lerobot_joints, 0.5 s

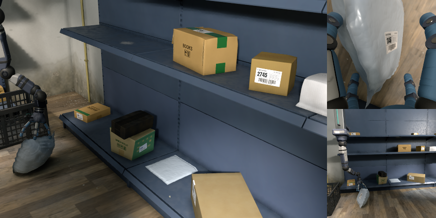R joints 30 -3 65 48 -64 -143, 82 -207 221, -30 -21 -93, 30 91 -30, 150, tips 0 -86 146, 86 0 146, 0 86 146, -85 0 147. Torso joints 12. Base. Camera -409 -2281 1217, 54 75 -38, 82 -58 1
{"j1.pos": 30.0, "j2.pos": -3.1, "j3.pos": 65.0, "j4.pos": 47.9, "j5.pos": -63.6, "j6.pos": -142.8, "grip.pos": 100, "thumb_x.pos": 0.0, "thumb_y.pos": -86.2, "thumb_z.pos": 145.8, "index_x.pos": 85.7, "index_y.pos": 0.3, "index_z.pos": 146.3, "middle_x.pos": -0.2, "middle_y.pos": 86.1, "middle_z.pos": 146.3, "ring_x.pos": -84.7, "ring_y.pos": -0.2, "ring_z.pos": 146.6, "t1.pos": 11.8, "forward.pos": 0.0, "left.pos": 0.0, "turn_left.pos": 0.0}

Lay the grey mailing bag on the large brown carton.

{"j1.pos": 28.3, "j2.pos": -5.2, "j3.pos": 67.1, "j4.pos": 47.7, "j5.pos": -64.2, "j6.pos": -140.4, "grip.pos": 94, "thumb_x.pos": 0.0, "thumb_y.pos": -80.3, "thumb_z.pos": 148.3, "index_x.pos": 85.0, "index_y.pos": 0.3, "index_z.pos": 146.3, "middle_x.pos": -0.2, "middle_y.pos": 85.8, "middle_z.pos": 146.3, "ring_x.pos": -84.8, "ring_y.pos": 0.8, "ring_z.pos": 147.4, "t1.pos": 11.6, "forward.pos": 0.0, "left.pos": 0.0, "turn_left.pos": 0.0}
